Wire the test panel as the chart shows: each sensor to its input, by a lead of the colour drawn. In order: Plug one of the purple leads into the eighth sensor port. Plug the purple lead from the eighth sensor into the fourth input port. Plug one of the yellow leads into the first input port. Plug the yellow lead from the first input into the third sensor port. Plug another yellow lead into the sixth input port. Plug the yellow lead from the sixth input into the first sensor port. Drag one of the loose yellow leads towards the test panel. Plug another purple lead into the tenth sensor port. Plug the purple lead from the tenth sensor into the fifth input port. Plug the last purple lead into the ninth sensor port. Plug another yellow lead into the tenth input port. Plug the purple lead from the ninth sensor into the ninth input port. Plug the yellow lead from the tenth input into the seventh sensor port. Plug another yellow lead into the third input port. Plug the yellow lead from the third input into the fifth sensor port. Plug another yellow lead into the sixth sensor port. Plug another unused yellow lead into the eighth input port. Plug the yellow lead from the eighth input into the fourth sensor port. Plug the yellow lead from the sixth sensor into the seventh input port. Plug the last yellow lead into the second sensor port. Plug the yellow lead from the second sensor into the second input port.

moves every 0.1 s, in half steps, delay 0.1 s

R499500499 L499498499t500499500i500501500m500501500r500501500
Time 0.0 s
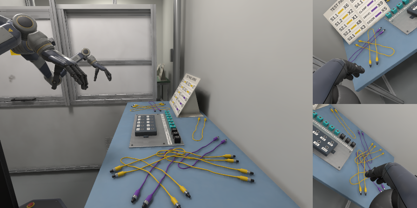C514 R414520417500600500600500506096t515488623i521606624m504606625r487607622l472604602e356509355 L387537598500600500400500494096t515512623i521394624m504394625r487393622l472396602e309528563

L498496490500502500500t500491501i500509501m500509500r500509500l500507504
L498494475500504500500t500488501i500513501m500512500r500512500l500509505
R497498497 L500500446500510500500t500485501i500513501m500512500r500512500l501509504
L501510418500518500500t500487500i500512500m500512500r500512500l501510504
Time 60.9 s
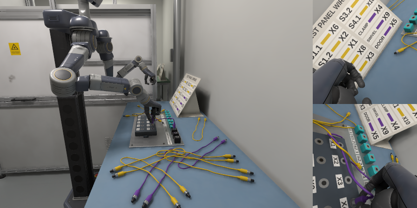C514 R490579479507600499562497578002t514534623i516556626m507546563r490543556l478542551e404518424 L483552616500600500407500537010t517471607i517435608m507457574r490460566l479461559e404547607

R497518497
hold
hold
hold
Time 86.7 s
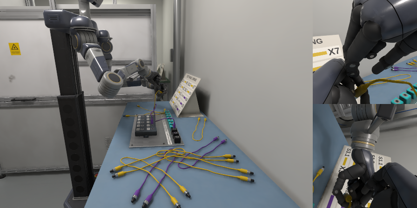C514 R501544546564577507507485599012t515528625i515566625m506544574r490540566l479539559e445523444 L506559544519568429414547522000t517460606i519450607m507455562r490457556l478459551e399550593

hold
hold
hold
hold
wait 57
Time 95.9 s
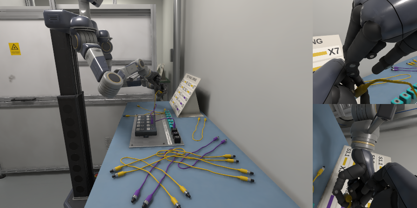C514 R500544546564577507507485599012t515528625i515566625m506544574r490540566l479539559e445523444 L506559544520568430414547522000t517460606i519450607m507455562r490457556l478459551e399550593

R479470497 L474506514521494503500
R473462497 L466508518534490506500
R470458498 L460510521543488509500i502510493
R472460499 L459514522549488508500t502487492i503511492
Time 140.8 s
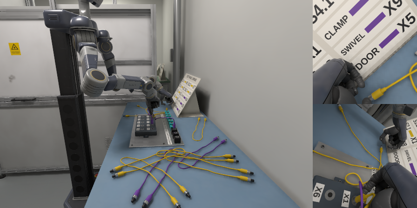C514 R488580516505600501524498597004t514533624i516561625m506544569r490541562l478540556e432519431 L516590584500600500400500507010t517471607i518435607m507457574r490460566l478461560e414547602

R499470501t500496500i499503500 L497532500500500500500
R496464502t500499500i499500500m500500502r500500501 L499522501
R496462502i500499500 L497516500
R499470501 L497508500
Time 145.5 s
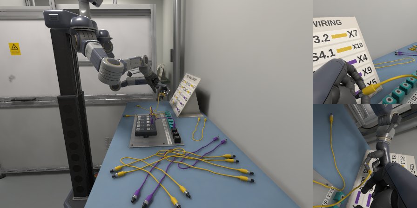C514 R494547534544590501500499600013t515527624i516566625m506544575r490540566l479539559e450508435 L511565566502569427412535531002t517465606i518442607m507455563r490457556l478458551e412547603

R514478539503484473500 L488482450444526503500
R512486535501486477500 L488484447452522506500
R512500526500492484500 L487486446465516506500
R511510521502496491500 L485490447479510506500t501489495i502511494m500500499
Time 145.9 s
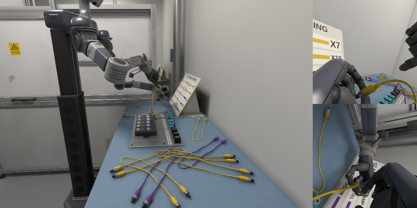C514 R498541543561579508487500599013t515527624i516566625m506544575r490540566l479539559e455508439 L508560554483533407417547531001t517465606i518442607m507455563r490457556l478458551e421545604

R505514512 L488492460490504502500t501493497i501507496l500500499
R502512504 L488496474t501495498i501506497
L492498488
hold
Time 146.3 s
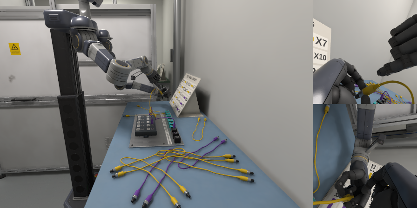C514 R500543546564577509485500599013t515527624i516566625m506544575r490540566l479539559e455510442 L506558545478523405418548530002t517465606i518442607m507455562r490457556l478458551e422545602

R497500500 Lt501494497
hold
hold
hold
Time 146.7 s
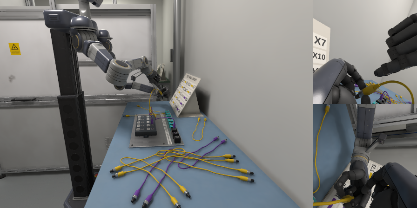C514 R500544546564577509486500599013t515527624i516566625m506544575r490540566l479539559e455510441 L505558544479523405417548530002t517466606i518442608m507455562r490457555l478458550e421545602

hold
R500508497503496497500
R501516496507494495500
R503524497
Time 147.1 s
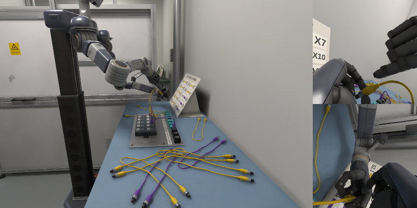C514 R501545546564576512484499599013t515527624i516566625m506544575r490540566l479539559e455510441 L505558544479523405418548530002t517466606i518442608m507455562r490457555l478458550e421545602

R503528500
R503526503
R502522504
R500514503
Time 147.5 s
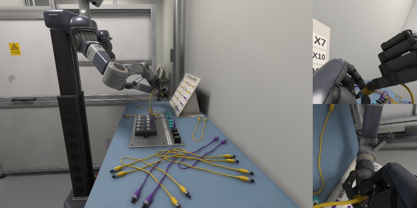C514 R502551546565575513483497598013t515527624i516566625m506544575r490540566l479539559e452513440 L505558544479523405418548530002t517466606i518442608m507455562r490457555l478458550e421545602

R500508500
hold
hold
hold
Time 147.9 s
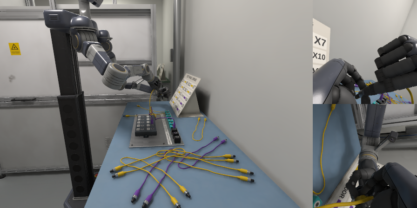C514 R502553546565575513483497598013t515527624i516566625m506544575r490540566l479539559e452514441 L505558544479523405418548530002t517466606i518442608m507455562r490457555l478458550e421545602

Rt500505500i500496500
hold
Ri500496500
Rt500504500i500495500
Ri500495500
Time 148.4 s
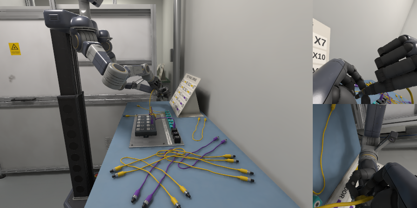C514 R502553546565575513483497598006t515532624i516562625m506544575r490540566l479539559e452514441 L505558544479523405417548530002t517466606i518442608m507455562r490457555l478458550e421545602

Rt500503500i500495500
Rt501503499i501496499
Rt501513496i502487495m500500497r500501498l500500498
Rt502522491i504479490r500500497
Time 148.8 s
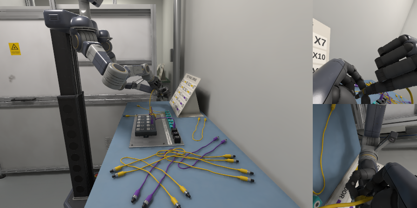C514 R502553546565575513483497598003t515533624i516559626m506544575r490540565l479539559e452514441 L505558544479523405417548530002t517466606i518442608m507455562r490457555l478458550e421545602

Rt502524490i504477489m500500497r500500497l501500497
Rt503525490i504477490m500500497r500500497
Rt503523491m500500497r500500497l501501498
Ri502476489m500500497r500500497l500500498
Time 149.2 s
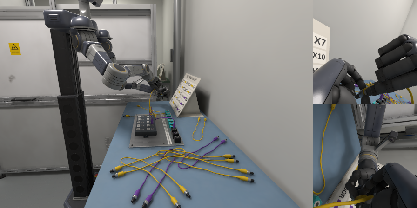C514 R502553546565575513483497598000t515536624i518558625m506544570r490540562l479539556e452514441 L505558544479523405418548530002t517466606i518442607m507455562r490457555l478458550e421545602

Ri503476489m500500497r500501497l500500498
hold
Rm500500497r500501498l500501498
hold
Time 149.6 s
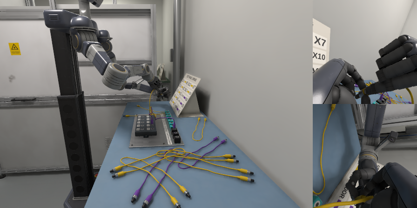C514 R502553546565575513483497598001t515535624i516558625m506544567r490541559l479540554e452514441 L505558544479523405418548530002t517466606i518442607m507455562r490457555l478458550e421545602

Rt504524490m500500497r500501498l500501498
hold
Lt501497499i501503498
Rm500501499r500501499l500501499 Lt500500501i500501500
Lt500502500i500499500
Lt500503501i500497500
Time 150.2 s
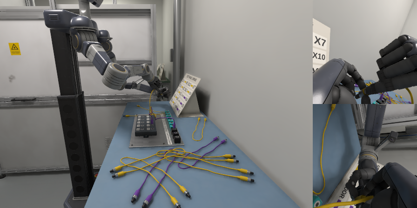C514 R502553546565575513483497598001t515535624i516558625m506544563r490542556l478541551e452514441 L505558544479523405418548530003t517466606i518442608m507455562r490457555l478458550e421545602

Lt500504500i499496499
Lt500505500i499494500m500501503r500501502l500501501
Lt500502499m500501506r500502506l501502505
Lr500501504l500502504
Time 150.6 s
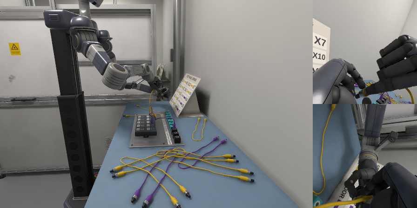C514 R502553546565575513483497598001t515535624i516558625m506545563r490543556l478542551e452514441 L505558544479523405418548530010t517471607i518437607m507455563r490457556l478458551e421545602

L502500504m500500506r500503504l500500504
L507502514m500500506r500502504l500501504
L513504530t500499500i500501500m500500505r500501505l501501505
L521506548r500499504l501501503e535482523
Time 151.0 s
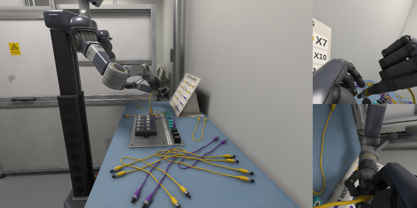C514 R502553546565575513483497598001t515535624i516558625m506545563r490543556l478542551e452514441 L506559545478523405418548530011t517472606i517434608m507456571r490461562l478460556e423545602

R501498496500502503500 L517500566510498498500r500499502e519486533
R505498488499506507500 L498488581527492494500
R511498478498516514500 L478480585545488492500
R519498466497528527500 L467478580556486491500
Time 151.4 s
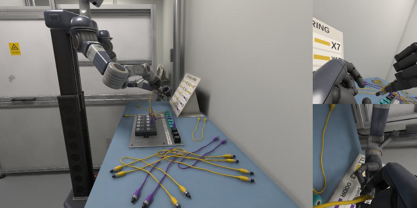C514 R503553545563577512485497599001t515535624i516558625m506545563r490543556l478542551e452513440 L510559559482532407418547532010t517471606i517435608m507456574r490460566l479461559e424543608

R527504457499536537500e514484502 L463478574560484492500
R534512450503542545500 L463480569562484493500
R536522447506546548500 L462482568562486496500
R535530448508544545500 L460484566562486499500
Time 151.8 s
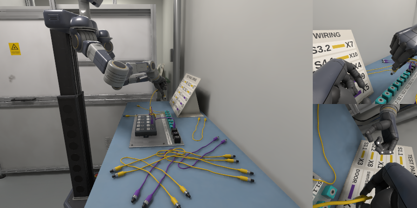C514 R508555536541591498512497599001t515535624i516558625m506545563r490543556l478542551e454511440 L503556577495570429416535540010t517471606i517435608m507456574r490460566l479461559e411546608

R528540453509538538500 L457484566564484500500
R523552459509530526500 L456486568562484502500
R517558469507518517500 L455488569558486504500
R509554481503508508500 L455490569551488505500
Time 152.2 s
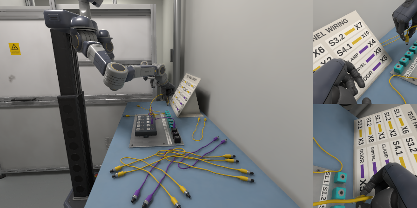C514 R514563526515599496539498592001t515535624i516558625m506545563r490543556l478542551e452514441 L495554592502593463411518542010t517471606i517435608m507456574r490460566l479461559e406548606

R504544490e493512505 L459492568540492506500
R501532496 L464494565526496504500
R499518499 L473498551511498502500
L481500534504500501500
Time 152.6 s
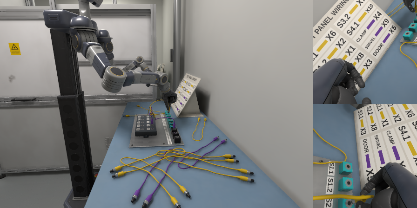C514 R516575522508600498544498590001t515535624i516558625m506545563r490543556l478542551e450518442 L486552611501600498407501537010t517471606i517435608m507456574r490460566l479461559e404548606

L488500519
L493498507
hold
hold
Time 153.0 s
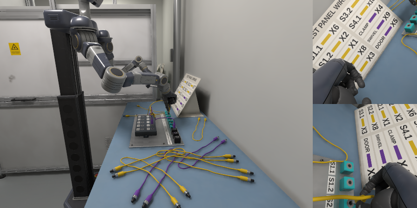C514 R516575522509600498544498590001t515535624i516558625m506545563r490543556l478542551e449518442 L483552616500600500407500537010t517471606i517435608m507456574r490460566l479461559e404548606

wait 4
L499500499
hold
hold
hold
R499502499500500503500
R499504499500500506500
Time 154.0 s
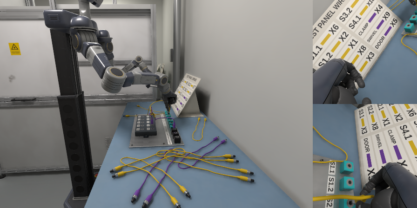C514 R516575522509600498544498590001t515535624i516558625m506545563r490543556l478542551e449518442 L483552616500600500407500537010t517471606i517435608m507456574r490460566l479461559e404548606

R499504499502500504500
R499504499
R499506499
R497508500
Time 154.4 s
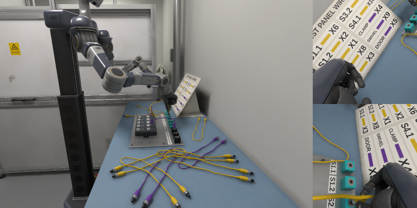C514 R516577522506600499544499590001t515535624i516558625m506545563r490543556l478542551e450518443 L483552616500600500407500537010t517471606i517435608m507456574r490460566l479461559e404548606

hold
Rt502523490
R497502500
hold
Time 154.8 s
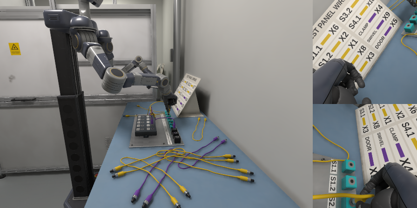C514 R516577522506600499544499590001t515535624i516558625m506545563r490543556l478542551e450519443 L483552616500600500407500537010t517471606i517435608m507456574r490460566l479461559e404548606

hold
R497506500
R497510500
R497514500
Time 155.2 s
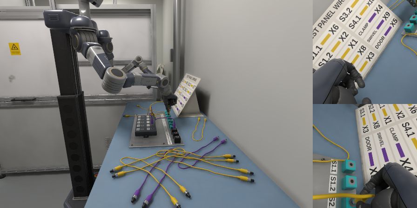C514 R516578522506600499544498590001t515536623i516558625m506545563r490543556l478542551e450519443 L483552616500600500407500537010t517471606i517435608m507456574r490460566l479461559e404548606

R497516497
R497518497
R497522497
R497522497
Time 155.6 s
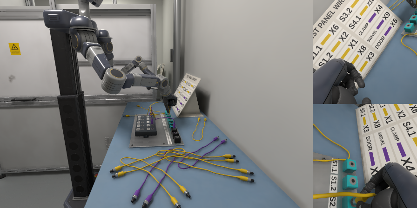C514 R516579522507600499544498590001t514536623i516558625m506545563r490543556l478542551e449520444 L483552616500600500407500537010t517471606i517435608m507456574r490460566l479461559e404548606

R497520497
R497516497
hold
hold
R497510497 L500492500
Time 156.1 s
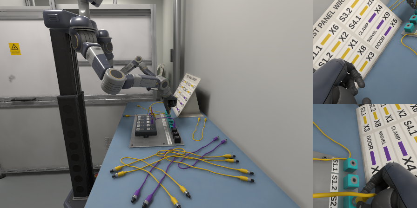C514 R516580522507600499544498590001t514536623i516558625m506545563r490543556l478542551e449520444 L483552616500600500407500537010t517471606i517435608m507456574r490460566l479461559e404548606

R497506497t503517494i503482493 L499488499
R497506497t501506498i501494498 L499496499
R497504497t500499500i500501500 L499506499
R496494499t500498500i500502500 L499508499
